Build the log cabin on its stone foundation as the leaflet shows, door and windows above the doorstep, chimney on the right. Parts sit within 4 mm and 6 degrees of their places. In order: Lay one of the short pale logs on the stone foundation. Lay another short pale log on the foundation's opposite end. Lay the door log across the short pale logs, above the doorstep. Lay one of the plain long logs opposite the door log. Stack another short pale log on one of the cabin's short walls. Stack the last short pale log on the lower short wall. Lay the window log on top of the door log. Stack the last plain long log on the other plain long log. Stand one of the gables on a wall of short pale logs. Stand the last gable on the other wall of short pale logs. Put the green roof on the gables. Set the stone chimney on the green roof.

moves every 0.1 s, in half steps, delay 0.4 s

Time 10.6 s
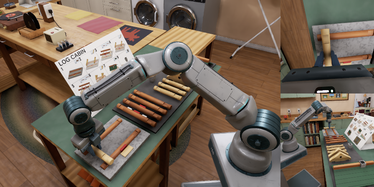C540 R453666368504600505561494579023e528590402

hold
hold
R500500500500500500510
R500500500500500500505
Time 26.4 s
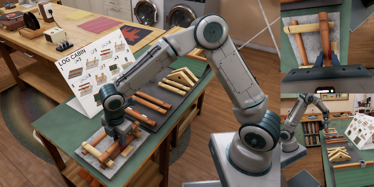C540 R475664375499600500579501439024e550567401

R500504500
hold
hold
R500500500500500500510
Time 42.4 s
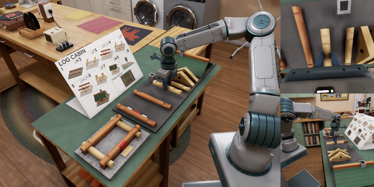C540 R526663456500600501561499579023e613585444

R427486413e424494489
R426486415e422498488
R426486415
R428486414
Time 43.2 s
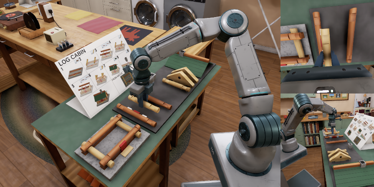C540 R497657421499600501561500579023e583579438

R428488414
R427486413
R427488413
R427490413
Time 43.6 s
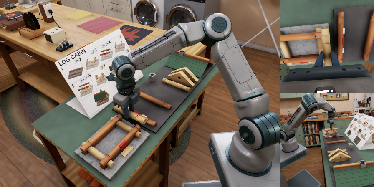C540 R480654401499600500561500579023e562579430

R428496414
R432502419
R441510428
R460522450
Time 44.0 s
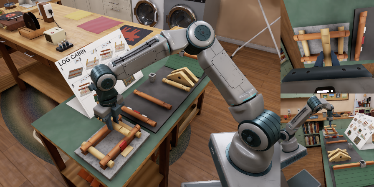C540 R467652386499600500561501579023e549582422

R479530474
R494524492
hold
hold
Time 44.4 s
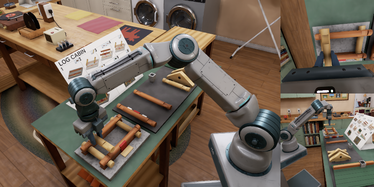C540 R454653370499600500561501579023e534587411

hold
hold
hold
R500512500
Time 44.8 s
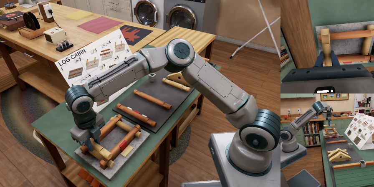C540 R453657368499600500561501579023e531590409

R501524502502500499500
R501532502
R500528500
R500524500
R500518500
hold
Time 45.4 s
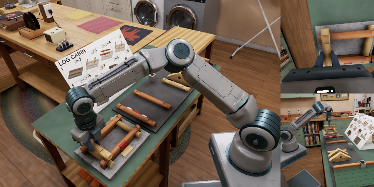C540 R453659368499600500561501579023e530591409

hold
R500504500
hold
hold
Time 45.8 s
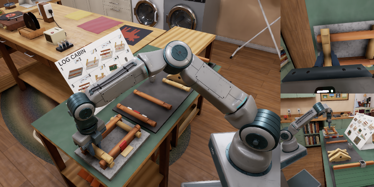C540 R453664368499600500561500579023e529593409

R500498500500500500500
hold
hold
hold
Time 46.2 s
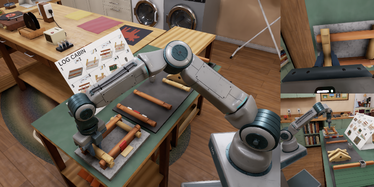C540 R453664368499600500561500579023e529593409

hold
R500500500500500500510
hold
hold
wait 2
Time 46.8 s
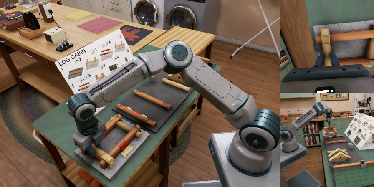C540 R453664368499600501561500579023e529592409

hold
R504468505
R511438515
R532432540
R555454567
R570476585
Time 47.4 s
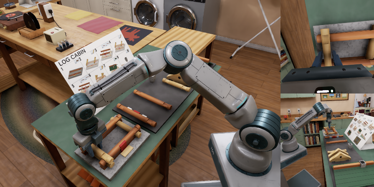C540 R453664368499600501561500579033e529592409

R573488587
R572498586499500498500
R573502587
R573504587
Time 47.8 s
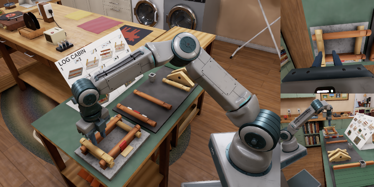C540 R459653375498600501561500579033e538586414

R573506587
R572506586
R572506586
R572506586e583498532
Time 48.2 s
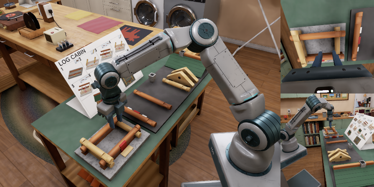C540 R475652395499600501561500579033e559579427

R573506587e583502532
R571506588
R572506586
R572508586
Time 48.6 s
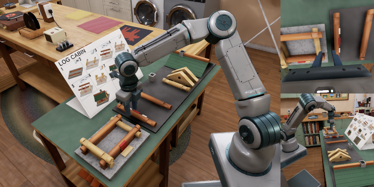C540 R490654413499600501561500579033e576576433

R573508587
R573506587
R572506586e572518513
R572508586
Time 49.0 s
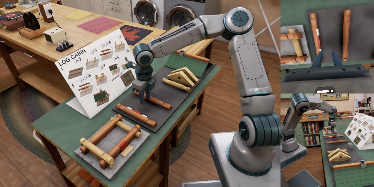C540 R503655428499600501561500579033e588577437

R571508588
R573508587
R572508586500502500500
R567510579
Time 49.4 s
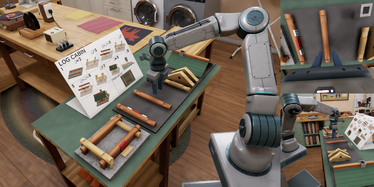C540 R518656446499600501561499579033e604579440

R559510572
R543516551
R526520532
R510516513
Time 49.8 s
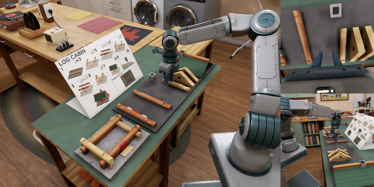C540 R532658464499600501561500579033e616583441

hold
R500500500
hold
hold
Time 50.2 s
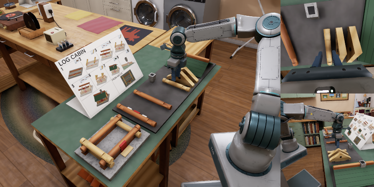C540 R542661475499600501561500579033e622586442

R499516498500498500500
R497534499e500518515
R497542499e501522517
R499538498
R501530497
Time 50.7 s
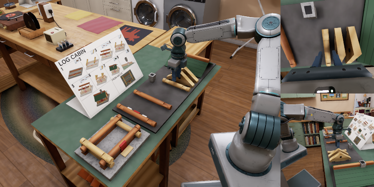C540 R542662475499600501561499579033e622587443

R499526498
R500520500
R500514500
R500506500
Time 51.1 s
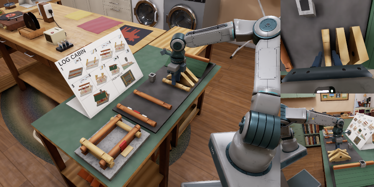C540 R542669475500600501561500579033e622590445

hold
hold
R500500500500500500467
hold
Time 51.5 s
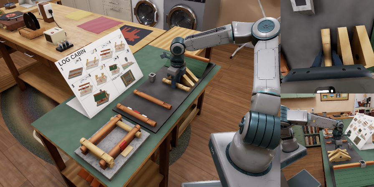C540 R542673475500600501561499579033e622592447

hold
hold
hold
hold
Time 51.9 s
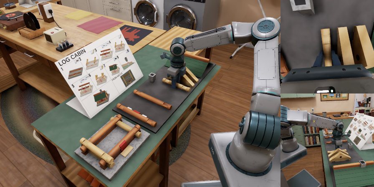C540 R542674475500600501561499579023e622592447

R491470491
R481444478
R458442451
R439462429
R426476415
R424480412
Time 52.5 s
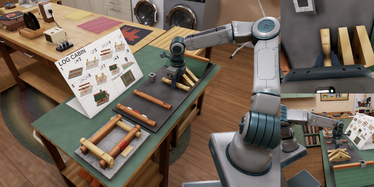C540 R540668473499600501561500579023e621589445

R426484411e438484495
R424488412
R424488412
R425486413
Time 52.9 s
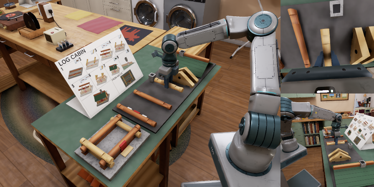C540 R529662460500600501561499579023e614584443

R425486413
R425488413
R422488412
R422488412
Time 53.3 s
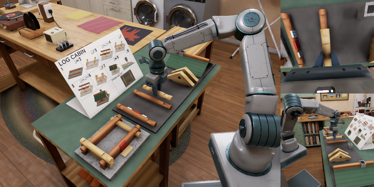C540 R511659440500600501561499579023e597580441

R425488413e417504478
R426488415e417508477
R429490418
R435494426
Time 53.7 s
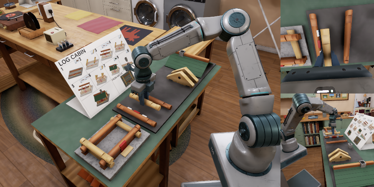C540 R496657422500600501561500579023e580578436

R455506446
R472514467
R489512485
R496504495
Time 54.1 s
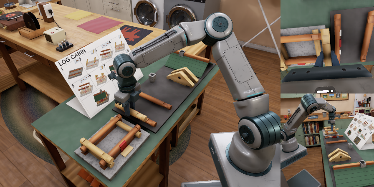C540 R482655405499600501561500579023e564580431

hold
hold
hold
R502514499
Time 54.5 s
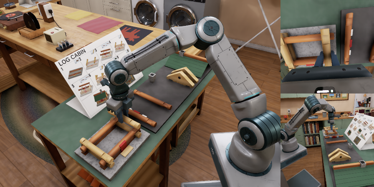C540 R478657401499600501561500579023e559581429

R503526501
R501532502
R500528500
R500524500
R500518500
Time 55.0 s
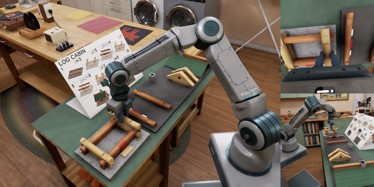C540 R478659401499600501561500579023e559581430

hold
hold
hold
R500502500500500500510
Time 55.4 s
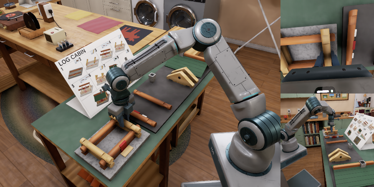C540 R478664401499600501561500579023e558583431

hold
hold
hold
hold
hold
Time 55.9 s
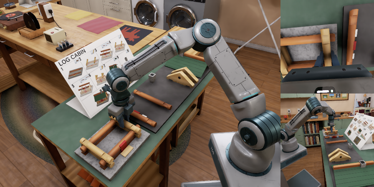C540 R478665401499600500561500579032e558584431

R502462504
R508430514
R527430545
R546462576
R552500590
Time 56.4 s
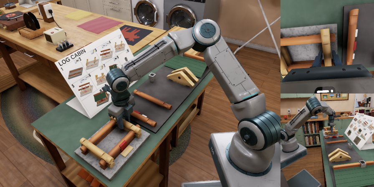C540 R478665401499600500561500579033e558584431

R550526580e556512536
R532544551e532520531
R516544526
R505530506
